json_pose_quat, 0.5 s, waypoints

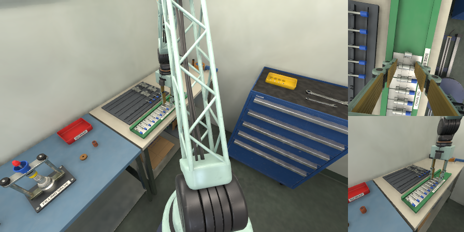R 555 -516 47, 0 0 -100, -100 -2 0, 51. Camera 28 143 726, 42 -58 -70, -81 -58 0
{"arm": {"position": [0.555, -0.516, 0.047], "rotation": [0.001, 0.715, -0.699, 0.001], "gripper": 0.051}}

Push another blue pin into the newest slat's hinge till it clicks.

{"arm": {"position": [0.573, -0.507, 0.073], "rotation": [0.001, 0.608, -0.794, 0.002], "gripper": 0.026}}
